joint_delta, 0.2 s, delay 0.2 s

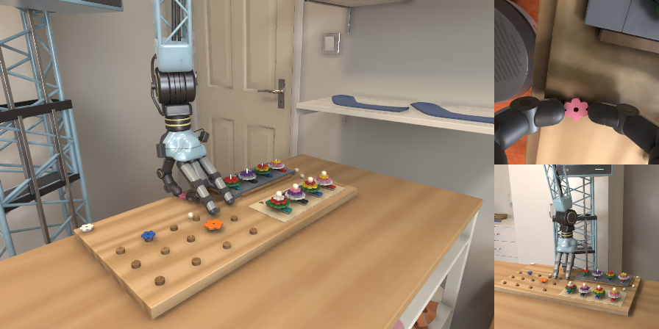R joints 18 76 8 114 37 -13 -34, 511 -75 26, 0 0 -100, 95 -33 0, 22, tips 0 -24 158, 30 125 157, 0 21 160, -30 124 157. Torso joints 882. Camera 895 -757 373, -28 90 -32, 95 30 -1

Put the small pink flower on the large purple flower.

R500500500500500500500496t500501498i500497502m500495498r500498502
